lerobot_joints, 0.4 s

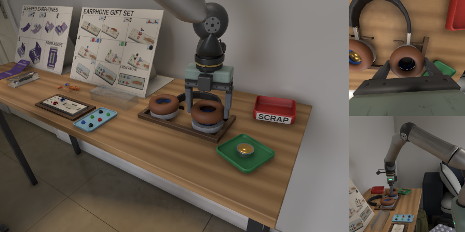R joints 20 57 -30 80 32 52 111, 524 -381 52, 0 0 -100, 18 -98 0, 89. Torso joints 500. Camera 29 -608 374, 70 48 -53, 53 -84 -6
{"j1.pos": 19.9, "j2.pos": 56.8, "j3.pos": -30.2, "j4.pos": 79.6, "j5.pos": 32.1, "j6.pos": 52.4, "j7.pos": 110.9, "grip.pos": 81, "t1.pos": 499.9}

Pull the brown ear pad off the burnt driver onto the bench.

{"j1.pos": 18.8, "j2.pos": 53.6, "j3.pos": -31.0, "j4.pos": 82.5, "j5.pos": 31.4, "j6.pos": 52.9, "j7.pos": 110.8, "grip.pos": 72, "t1.pos": 500.0}
